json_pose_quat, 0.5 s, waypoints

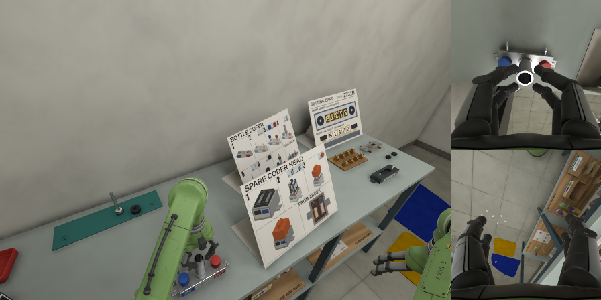R 402 -467 969, 0 0 -100, 57 82 0, 126, tips 18 -74 147, 18 74 147, -18 74 147, -18 -74 147. L 434 107 987, 0 0 -100, 62 -78 0, 24, tips 19 20 146, 18 -20 147, -18 -21 147, -18 20 147. Base. Head 4 36. Camera 120 5 1601, 81 6 -59, 7 -100 0
{"right": {"position": [0.402, -0.467, 0.969], "rotation": [0.001, -0.300, -0.954, -0.001], "gripper": 0.126, "thumb": [0.018, -0.074, 0.147], "index": [0.018, 0.074, 0.147], "middle": [-0.018, 0.074, 0.147], "ring": [-0.018, -0.074, 0.147]}, "left": {"position": [0.434, 0.107, 0.987], "rotation": [0.001, 0.945, 0.328, 0.000], "gripper": 0.024, "thumb": [0.019, 0.020, 0.146], "index": [0.018, -0.020, 0.147], "middle": [-0.018, -0.021, 0.147], "ring": [-0.018, 0.020, 0.147]}, "base": [0.000, 0.000, 0.000], "head": [0.069, 0.629]}

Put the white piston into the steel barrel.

{"left": {"position": [0.504, 0.218, 1.009], "rotation": [0.040, 0.818, 0.571, -0.054], "gripper": 0.025}}
